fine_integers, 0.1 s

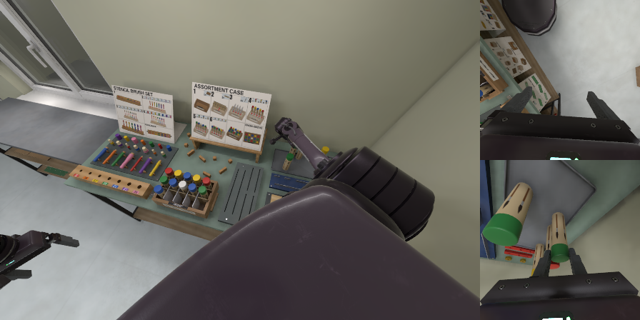R 372 -689 924, -21 -53 -82, 93 -36 -1, 34. L 510 342 1068, 0 0 -100, 0 100 0, 110. Base. Head -41 54. Camera 111 -49 1633, 44 -38 -81, -65 -76 0
37161,-68923,92403,22427,15372,-7050,3450,50977,34179,106768,3,-31394,16,11000,0,0,0,-7107,9483

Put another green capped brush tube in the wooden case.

37135,-68880,93276,22424,15362,-7029,3056,50966,34199,106772,5,-31398,38,11000,-14,-13,-2,-7101,9483
